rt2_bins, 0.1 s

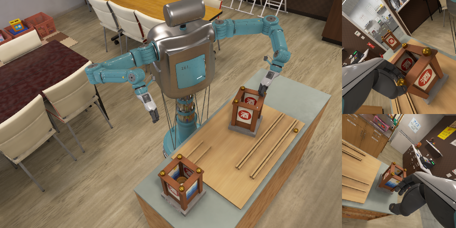R 400 -360 1155, 0 0 -100, 100 0 0, 35, tips 15 22 124, 24 72 125, 7 71 125. L 451 298 1053, -1 1 -100, -41 91 1, 18, tips 16 -33 123, 24 -65 125, 6 -65 125. Base. Camera 1278 -567 2101, -65 22 -73, 42 90 -10

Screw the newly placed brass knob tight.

0 128 128 128 128 128 128 163 128 128 128 128 128 128 128 128 128 129 128 127 128 128 86 248 128 128 128 128 128 128 128 128 128 128 128 128
